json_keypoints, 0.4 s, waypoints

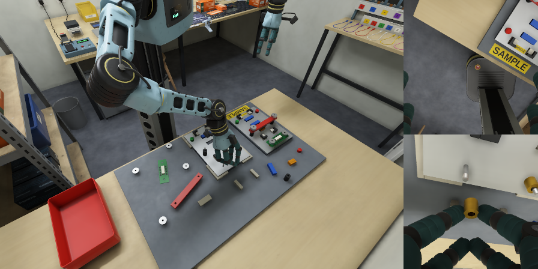R 469 -303 92, 45 -12 -89, 26 97 0, 9, tips 18 -12 131, 19 13 132, -19 5 131, -19 -8 131. L 435 182 315, 0 0 -100, 0 -100 0, 112, tips 19 66 131, 19 -66 131, -19 -66 131, -19 66 131. Base. Camera 550 -733 716, -29 60 -75, 91 42 -1
{"right": {"points": [415.1, -288.5, 198.2, 464.8, -316.9, 91.7, 472.3, -288.8, 91.8], "thumb": [18.3, -12.2, 131.4], "index": [18.6, 13.1, 131.6], "middle": [-18.6, 5.1, 130.8], "ring": [-18.6, -7.7, 130.9]}, "left": {"points": [435.5, 182.3, 435.3, 435.3, 116.4, 315.3, 435.2, 248.1, 315.3], "thumb": [18.6, 66.1, 131.0], "index": [18.6, -66.2, 131.0], "middle": [-18.6, -66.2, 131.0], "ring": [-18.6, 66.2, 131.0]}, "base": [0.0, 0.0, 0.000]}

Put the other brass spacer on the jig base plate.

{"right": {"points": [397.2, -288.3, 188.8, 447.3, -312.1, 82.0, 452.5, -292.8, 82.0], "thumb": [18.3, -8.4, 130.2], "index": [18.6, 6.8, 129.6], "middle": [-18.6, 0.9, 128.8], "ring": [-18.6, -4.3, 129.6]}, "left": {"points": [436.1, 182.5, 434.9, 436.0, 116.7, 314.9, 435.9, 248.4, 314.9]}}
